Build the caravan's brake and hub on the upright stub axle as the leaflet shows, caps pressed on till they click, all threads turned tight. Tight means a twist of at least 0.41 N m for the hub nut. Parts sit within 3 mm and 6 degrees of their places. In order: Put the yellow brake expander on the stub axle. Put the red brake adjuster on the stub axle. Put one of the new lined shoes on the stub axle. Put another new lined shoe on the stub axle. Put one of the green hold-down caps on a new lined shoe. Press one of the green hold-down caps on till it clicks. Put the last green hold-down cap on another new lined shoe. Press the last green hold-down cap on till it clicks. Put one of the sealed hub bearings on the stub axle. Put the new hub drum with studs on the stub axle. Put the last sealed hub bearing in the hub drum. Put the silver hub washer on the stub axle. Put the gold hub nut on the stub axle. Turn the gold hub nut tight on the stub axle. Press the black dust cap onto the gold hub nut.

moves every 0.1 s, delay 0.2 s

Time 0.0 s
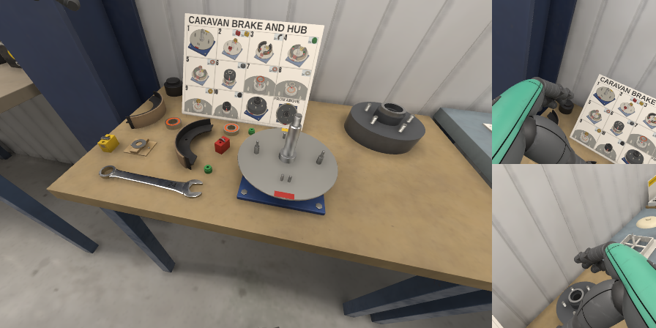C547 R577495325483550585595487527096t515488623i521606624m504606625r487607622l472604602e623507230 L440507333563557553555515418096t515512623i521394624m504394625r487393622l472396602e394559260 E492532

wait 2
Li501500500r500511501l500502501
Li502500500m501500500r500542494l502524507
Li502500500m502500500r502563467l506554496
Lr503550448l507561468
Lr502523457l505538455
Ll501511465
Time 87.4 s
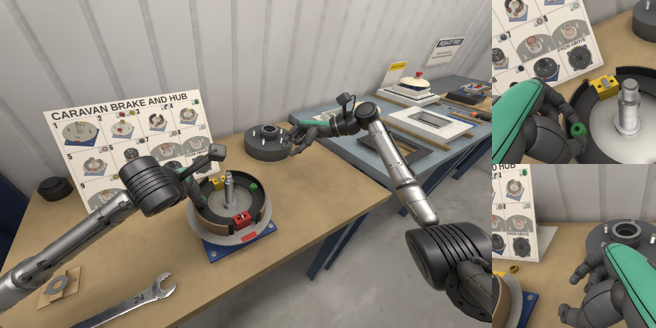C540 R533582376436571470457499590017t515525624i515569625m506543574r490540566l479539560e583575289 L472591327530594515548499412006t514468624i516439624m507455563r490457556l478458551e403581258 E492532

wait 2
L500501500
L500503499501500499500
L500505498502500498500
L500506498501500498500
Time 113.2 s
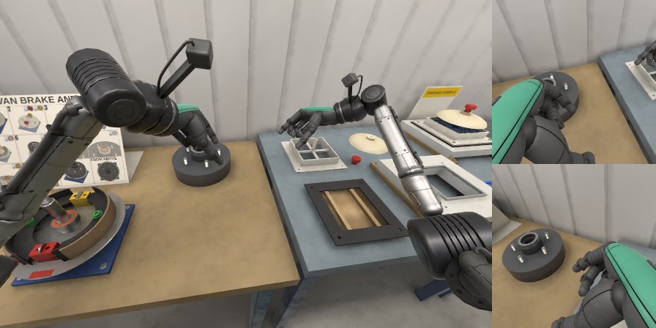C540 R533572376436571470457499590066t515500626i518595627m504565617r489548605l479540588e583572291 L483558334549587511524499403039t515490625i515417625m506456574r490460566l479461559e406568272 E492532

Rr500508498l501514495
Rl501505498 Li500499500
Rl501502499 Lt500502500i500496500m500500504r500501501
Rl500503498 Lt500509501i502489501m499499521r500502512l501501504
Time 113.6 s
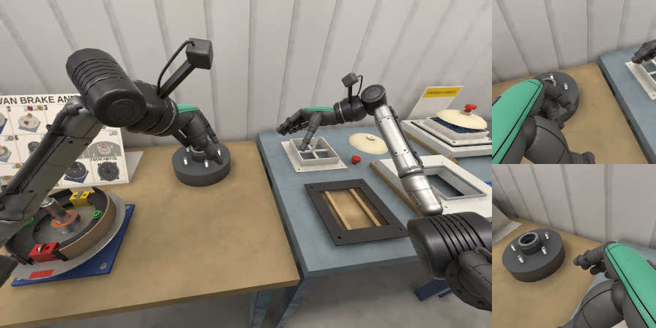C540 R533572376436571470457499590096t515488623i520601626m504606626r487603622l471601604e583572291 L483558334549587511524499403039t515490625i515417625m506456574r490460566l479461559e406568272 E492532

Rr500501500 Lt500516500i504486501m498478542r498491538l501499526
Lt500518498i505483498m498445544r497460553l497476546
Lt500513498m499447528r496434540l491443539
Li502494498m500464507r499450517l492438516
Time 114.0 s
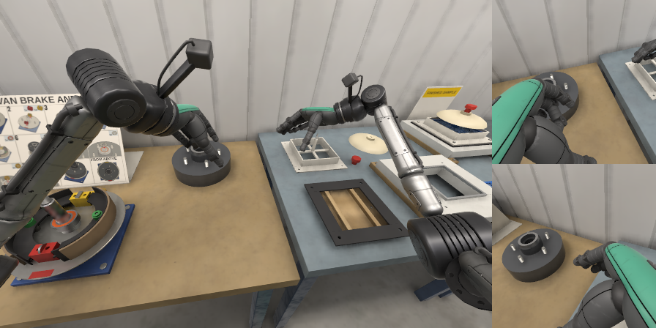C540 R533572376436571470457499590096t515487623i520601626m504607626r487607621l473602604e583572291 L483558334549587511524499403055t515500625i517405627m505454598r490462583l480463568e406568272 E492532

Lm500483499r501475500l497462498
Lm500491499r501489498l500484494
hold
Ll500497498
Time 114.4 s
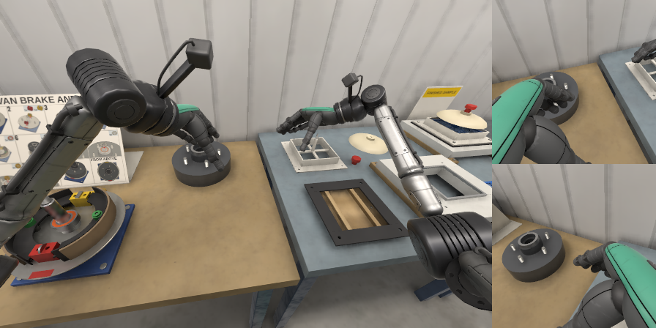C540 R533572376436571470457499590096t515487623i520601626m504607626r487607621l473602604e583572291 L483558334549587511524499403096t515512623i521397625m504399625r487401623l471401605e406568272 E492532

hold
R499500500500501500500t500503501i501500500m500496500r500496500l499496502 L499500500500499499500t500492501i500502500m500504500r500503500l500503502
R496501501498507502500t500509502i501494500m500491500r500491500l500495503 L497502501501494497500t500490501i500508500m500510500r500509500l500505503
R492504503495513504500t500511501i500492499m500489499r500488500l500495503 L495504504502488495500t500491501i500510500m500513500r500511500
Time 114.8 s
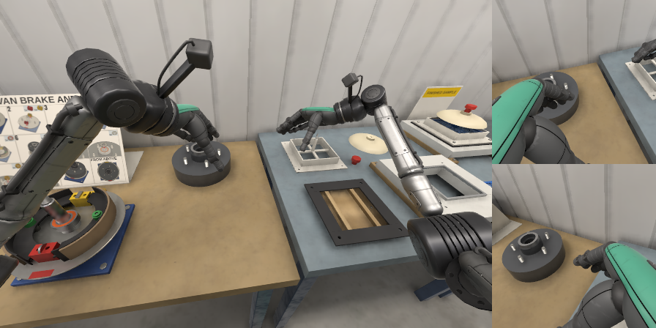C540 R533572376436571470457499590096t515488623i520601626m504606626r487607622l473601604e583572291 L483558334549586511524499403096t515512623i521397625m504394625r488394622l472399604e406568272 E492532

R485508506494516504500t500511501i500493499m500489500r500489500l500497502 L492507507502485493500t500493500i500508499m500506500r500510500l500504502
R477510509494517504500t500507501i500501500m500499500r500496500l500499501 L488510510502484492500t500495500i500502499m500505500r500504500l500503501
R470513512494518504500t501524500i500491501m500494500r500497500l500499501 L485514514502484492500t500495500m500502500r500503500l500502501
R466514514494518505500t500501500i500499500m500500499 L482516517502484492500t500490501i500504500m500505500
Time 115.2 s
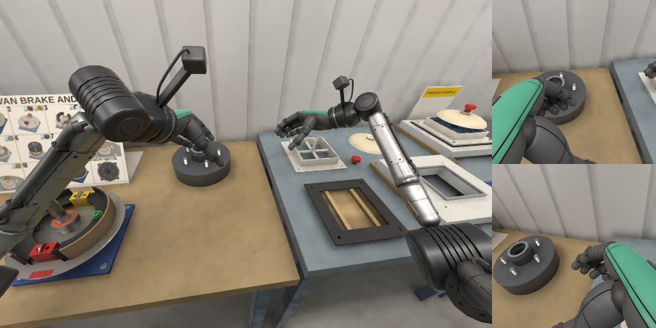C540 R526574379426564480477505597078t515501625i521593626m504594626r487593622l473594607e582577288 L479561338554581524543498410077t515499624i521409625m504406625r488406622l472405607e405572268 E492532

R464515515495518505500t501511500i500492500m500495500 L480517520502484493500t500499500i500501500m500501500
R464516514494518504500t500489499i500503499m500499500 L479518521503484493500t500502500
R464515514494518504500t500493499m500500501 L479519521503484492500
R463515514494518505500m500501500 L478519521503484492500
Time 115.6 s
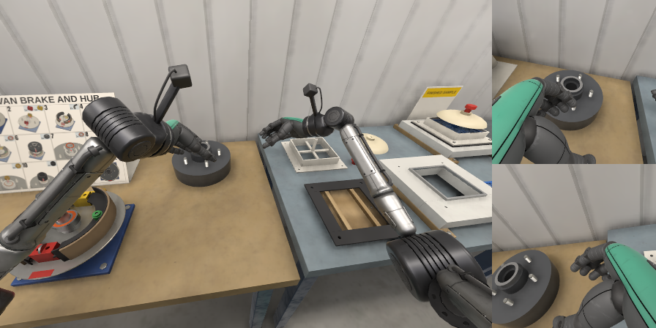C540 R513580384419558493500512599063t515511626i521587626m504591625r487592622l473593608e577581287 L472567345555575537561495421070t515494625i521410625m504409625r488408622l472406608e405576265 E492532

R462515515494518505500 L478519522502483493500e502508493
R463515515494518504500 L479520522502483492500e504507495
R464514514494518504500e470501505 L480520522502484492500
R466514512494518504500e476497507 L479519522503484493500
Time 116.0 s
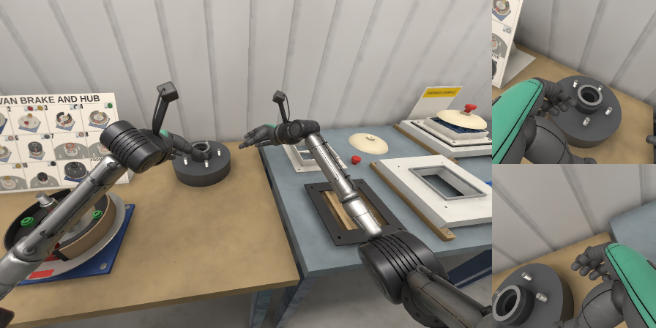C540 R495587392415552511526523594074t515503625i521591625m504591625r487592622l473593608e562584289 L462576356551566555579489439074t515497624i521409625m504408625r488408622l472406608e405582260 E492532

R470512510494518504500e482493508 L479519522503484493500
R476509508495517505500e485490508 L480519522502483492500
R484506505495515504500e490492506 L480518521502483492500
R492503503496512503500e494494505 L481517520503484492500
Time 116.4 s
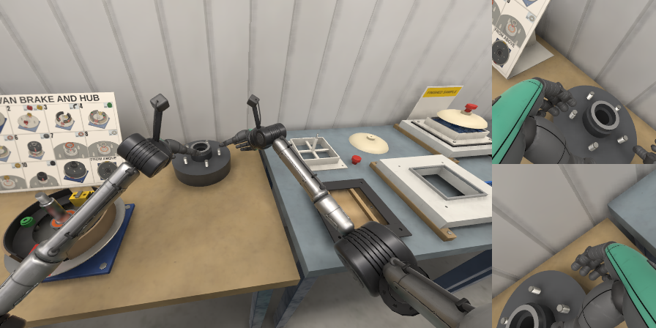C540 R482592398417548528547533582074t515503625i521591625m504591625r487592622l473593608e554582292 L453584366544559568589481459074t515497624i521409625m504408625r488408622l472406608e410585259 E492532

R497502501498507502500e497497503 L483517519503484493500
R499500500499503501500 L484515517502483493500
L488512514502484492500
L492509510502485492500
